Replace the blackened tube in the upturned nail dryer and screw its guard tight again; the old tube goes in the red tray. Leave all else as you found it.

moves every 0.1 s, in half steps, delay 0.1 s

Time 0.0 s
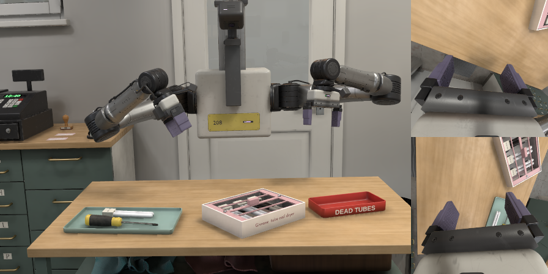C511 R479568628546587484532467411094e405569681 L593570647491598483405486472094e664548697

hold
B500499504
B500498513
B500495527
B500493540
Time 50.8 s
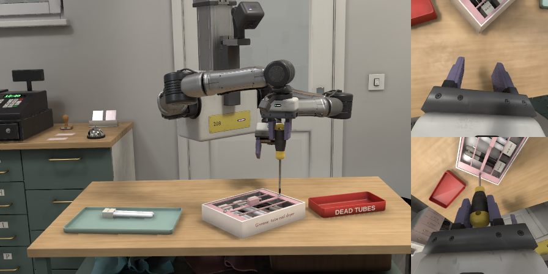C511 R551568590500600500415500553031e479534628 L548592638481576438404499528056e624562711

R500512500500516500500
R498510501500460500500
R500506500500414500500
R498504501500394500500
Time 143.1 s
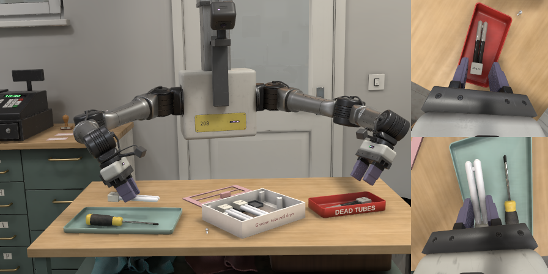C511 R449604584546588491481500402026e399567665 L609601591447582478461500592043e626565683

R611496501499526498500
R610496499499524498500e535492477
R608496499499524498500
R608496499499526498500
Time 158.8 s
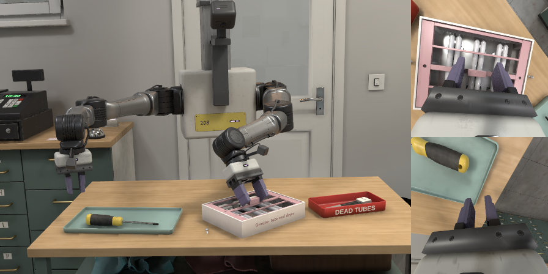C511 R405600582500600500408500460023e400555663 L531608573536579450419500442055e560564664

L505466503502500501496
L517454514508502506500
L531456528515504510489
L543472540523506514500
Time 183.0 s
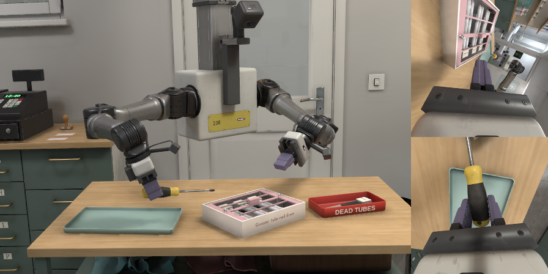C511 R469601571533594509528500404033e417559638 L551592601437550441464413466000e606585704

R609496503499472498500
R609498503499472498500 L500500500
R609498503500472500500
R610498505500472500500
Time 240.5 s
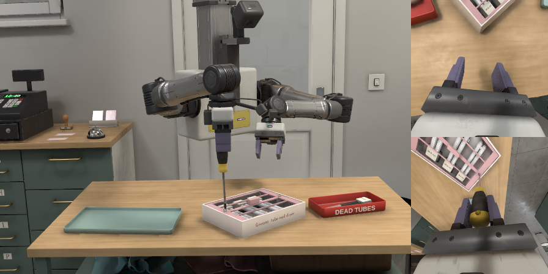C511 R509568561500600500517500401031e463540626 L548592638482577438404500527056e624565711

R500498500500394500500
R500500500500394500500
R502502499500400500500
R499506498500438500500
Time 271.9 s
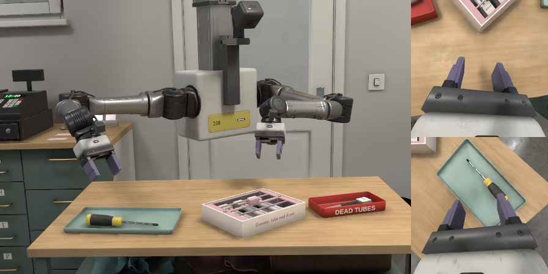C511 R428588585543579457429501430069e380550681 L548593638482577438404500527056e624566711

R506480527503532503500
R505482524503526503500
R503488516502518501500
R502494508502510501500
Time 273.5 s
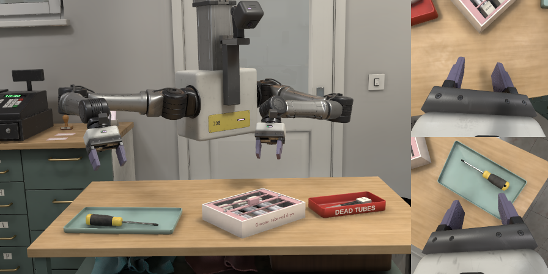C511 R429584590531581451416500446069e378547686 L548592638482577438404500527056e624566711

done
